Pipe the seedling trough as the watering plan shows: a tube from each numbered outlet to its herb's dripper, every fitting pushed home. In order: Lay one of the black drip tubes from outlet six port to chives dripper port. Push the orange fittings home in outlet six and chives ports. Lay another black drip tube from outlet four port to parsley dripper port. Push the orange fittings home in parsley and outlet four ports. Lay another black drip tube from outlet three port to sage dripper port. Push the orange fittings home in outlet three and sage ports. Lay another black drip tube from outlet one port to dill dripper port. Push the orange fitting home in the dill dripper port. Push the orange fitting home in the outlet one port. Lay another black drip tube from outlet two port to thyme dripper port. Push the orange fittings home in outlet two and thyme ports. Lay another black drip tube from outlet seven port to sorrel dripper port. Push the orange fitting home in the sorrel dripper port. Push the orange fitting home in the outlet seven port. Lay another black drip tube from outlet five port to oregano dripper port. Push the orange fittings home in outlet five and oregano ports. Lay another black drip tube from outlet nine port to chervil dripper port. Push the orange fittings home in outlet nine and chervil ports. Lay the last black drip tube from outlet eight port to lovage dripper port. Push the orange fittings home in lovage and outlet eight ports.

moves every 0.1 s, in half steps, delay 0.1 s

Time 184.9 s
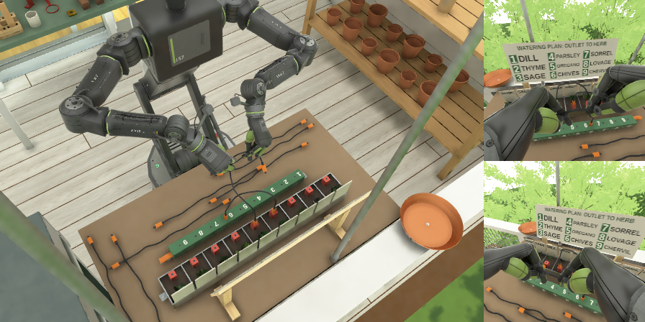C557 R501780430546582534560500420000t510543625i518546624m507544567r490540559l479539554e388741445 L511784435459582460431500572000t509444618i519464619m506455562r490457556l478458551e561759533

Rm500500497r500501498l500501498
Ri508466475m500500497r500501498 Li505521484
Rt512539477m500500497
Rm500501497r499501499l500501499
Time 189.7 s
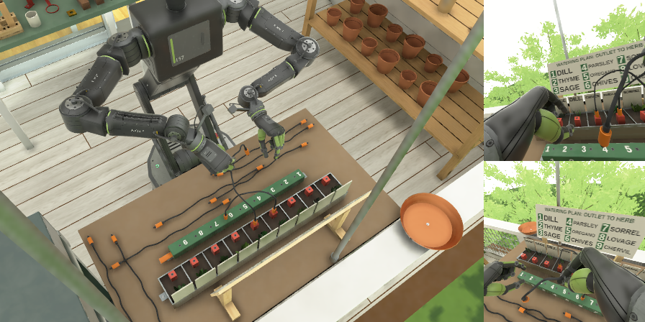C557 R501780430546582534560500420000t508548623i519542622m506546563r490543556l478542551e388741445 L533800448508574433428551548014t515474625i516432626m506456574r490459566l479461560e566773546

hold
L478490512511496506500
L455482522524492510500
L446478526530492511500
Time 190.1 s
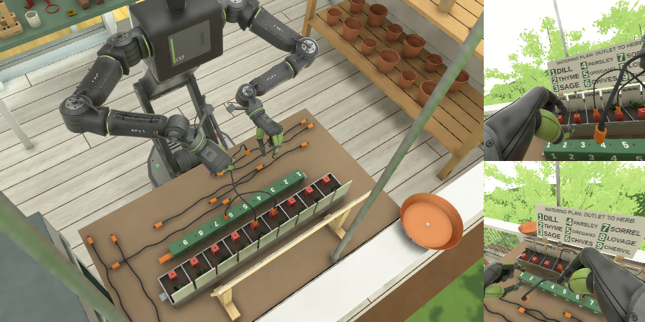C557 R501780430546582534560500420000t508548623i519542622m506546563r490543556l478542551e388741445 L528799451507580440425544550014t515474625i516432626m506456574r490459566l479461560e565772542

L446480526530492511500e475478452
L447480522528492511500e470476449
L452484517526492509500
L466490504518496507500
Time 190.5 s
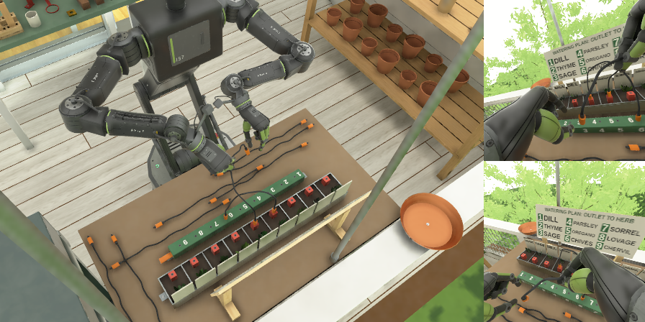C557 R501780430546582534560499420000t508548623i519542622m506546563r490543556l478542551e388741445 L518796456504590457420529553014t515474625i516432626m506456574r490459566l479461560e560768535

L480496493
L488498488
L490500488
L489500486
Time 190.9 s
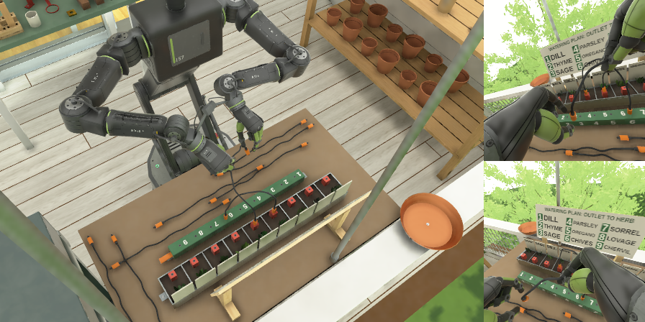C557 R501780430546582534560500420000t508548623i519542622m506546563r490543556l478542551e388741445 L513795454503592462419524553014t515474625i516432626m506456574r490459566l479461560e556768529

Rt512537478 L489502486
L495500493
hold
hold
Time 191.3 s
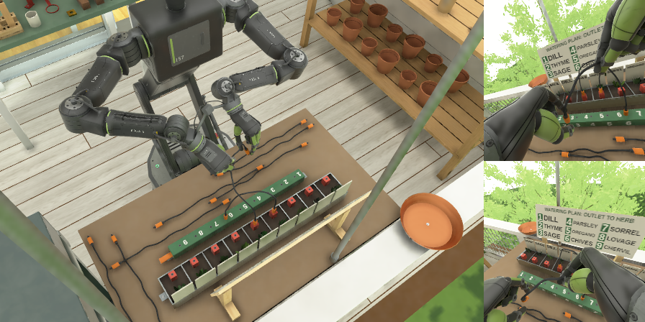C557 R501780430546582534560500420000t508549623i519541622m506546563r490543556l478542551e388741445 L511796451503592462419524553014t515474625i516432626m506456574r490459566l479461560e553768526

Ri507470477
hold
L502498502
L506496501
